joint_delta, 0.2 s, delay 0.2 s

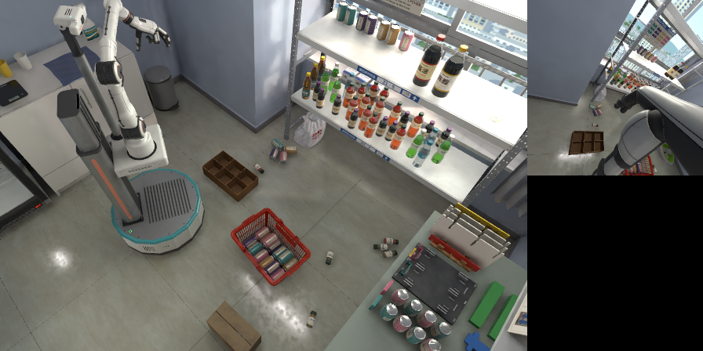R joints -78 -6 88 -71 109 40, 277 414 1202, 0 0 -100, 100 0 0, 136, tips 21 -16 175, 34 149 177, 9 149 178, -14 57 94, -31 56 85. Torso joints 418. Base. Camera 305 -1446 2333, 20 56 -81, 95 -33 1

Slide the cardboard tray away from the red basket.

R500503489495509490500t500500500i500500500r500500500l501500500 T458 B500500500
